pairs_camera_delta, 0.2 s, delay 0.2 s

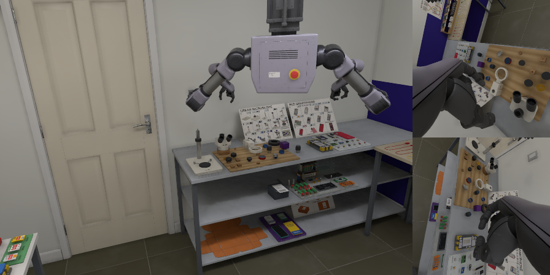R 822 -236 1859, 36 75 55, -91 15 39, 4, tips 15 33 108, 22 60 109, 5 44 74, -11 40 66, -27 38 59. L 134 -255 2016, -13 73 67, -98 -21 5, 37, tips 15 -11 124, 24 -82 126, 5 -43 74, -11 -40 66, -27 -38 60. Base. Camera 1639, -5 -94 -33

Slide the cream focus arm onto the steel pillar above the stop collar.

R: position x=+1 y=+0 z=+0 grip=+1 thumb thumb_x=+0 thumb_y=-1 thumb_z=+0 index index_x=+0 index_y=+0 index_z=+0 middle middle_x=+0 middle_y=+0 middle_z=+0 ring ring_x=+0 ring_y=+0 ring_z=+0 little little_x=+0 little_y=+0 little_z=-1 | L: position x=+1 y=+0 z=+1 grip=-1 thumb thumb_x=+0 thumb_y=+0 thumb_z=+0 index index_x=+0 index_y=+0 index_z=+0 middle middle_x=+0 middle_y=+0 middle_z=+0 ring ring_x=+0 ring_y=+0 ring_z=+0 little little_x=+0 little_y=+0 little_z=+0 | base forward=+82 left=-55 turn_left=+0.6
